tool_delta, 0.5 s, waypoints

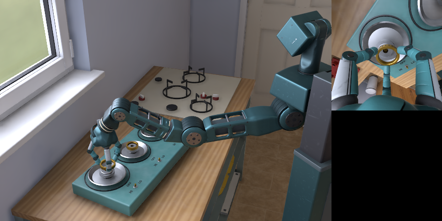R -226 879 1163, 0 100 0, 98 0 -22, 52, tips 0 -32 152, 31 18 152, -30 17 152. Base. Camera 1004, 0 49 87, 100 1 0

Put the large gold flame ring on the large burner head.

R499494520501500501485t500516495i476489491m523488491 B500500500
